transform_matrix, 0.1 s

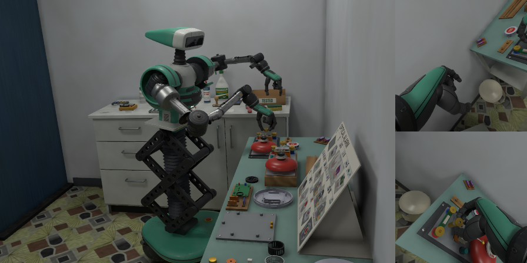R 487 63 76, -1 -1 -100, 94 34 -1, 23, tips 14 28 124, 24 65 125, 7 67 125, -10 40 58, -22 40 53. L 433 363 193, 1 0 -100, -100 9 -1, 41, tips 15 -9 125, 15 -85 126, 6 -43 74, -10 -40 66, -21 -39 59. Base. Camera 1156 -1818 648, -47 84 -28, 88 47 -7
right matrix: -0.339 0.941 -0.008 0.487 0.941 0.339 -0.005 0.063 -0.003 -0.009 -1.000 0.076; gripper: 0.023; thumb: 0.014 0.028 0.124; index: 0.024 0.065 0.125; middle: 0.007 0.067 0.125; ring: -0.010 0.040 0.058; little: -0.022 0.040 0.053
left matrix: -0.091 -0.996 0.006 0.433 -0.996 0.091 0.003 0.363 -0.003 -0.006 -1.000 0.193; gripper: 0.041; thumb: 0.015 -0.009 0.125; index: 0.015 -0.085 0.126; middle: 0.006 -0.043 0.074; ring: -0.010 -0.040 0.066; little: -0.021 -0.039 0.059
base: 0.000 0.000 0.000

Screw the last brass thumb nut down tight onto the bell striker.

right matrix: -0.775 0.632 -0.002 0.487 0.632 0.775 0.000 0.063 0.001 -0.001 -1.000 0.077; gripper: 0.019; thumb: 0.015 0.030 0.124; index: 0.023 0.064 0.125; middle: 0.006 0.062 0.125; ring: -0.010 0.040 0.066; little: -0.021 0.039 0.059
left matrix: -0.091 -0.996 0.006 0.433 -0.996 0.091 0.003 0.364 -0.004 -0.006 -1.000 0.193; gripper: 0.040; little: -0.022 -0.039 0.059
